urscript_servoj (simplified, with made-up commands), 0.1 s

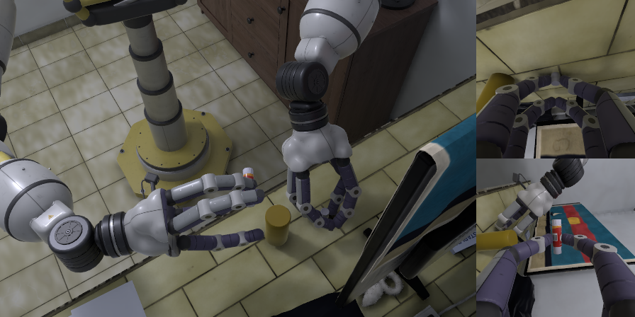R joints 76 16 -65 54 -27 51 103, 956 91 241, 11 99 4, 8 -5 100, 14, tips 30 -16 234, 29 23 234, -29 102 236, -29 -104 234. L joints 113 33 -121 92 -106 55 154, 951 293 42, 59 3 -81, 2 100 6, 15, tips 29 20 234, 29 -21 234, -29 -9 232, -29 9 232. Torso joints 572. Camera 1326 -27 1003, -53 14 -84, 32 95 -4
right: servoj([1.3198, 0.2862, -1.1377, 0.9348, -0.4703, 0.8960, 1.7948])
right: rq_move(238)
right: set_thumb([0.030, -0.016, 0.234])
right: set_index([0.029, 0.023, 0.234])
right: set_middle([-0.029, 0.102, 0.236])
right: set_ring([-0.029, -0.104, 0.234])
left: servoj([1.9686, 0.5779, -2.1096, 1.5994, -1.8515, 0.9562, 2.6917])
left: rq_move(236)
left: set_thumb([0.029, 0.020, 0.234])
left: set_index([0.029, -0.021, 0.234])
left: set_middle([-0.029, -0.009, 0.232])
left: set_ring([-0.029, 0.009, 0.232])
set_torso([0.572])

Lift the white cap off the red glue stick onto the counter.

right: servoj([1.3246, 0.2887, -1.1562, 0.9029, -0.3962, 0.9467, 1.9789])
right: rq_move(255)
right: set_thumb([0.029, 0.015, 0.217])
right: set_index([0.029, -0.022, 0.210])
right: set_middle([-0.029, 0.102, 0.235])
left: servoj([1.9648, 0.5780, -2.1106, 1.5975, -1.8529, 0.9530, 2.6912])
left: rq_move(255)
left: set_thumb([0.029, -0.010, 0.219])
left: set_index([0.029, 0.023, 0.210])
left: set_middle([-0.029, 0.032, 0.208])
left: set_ring([-0.029, -0.032, 0.208])
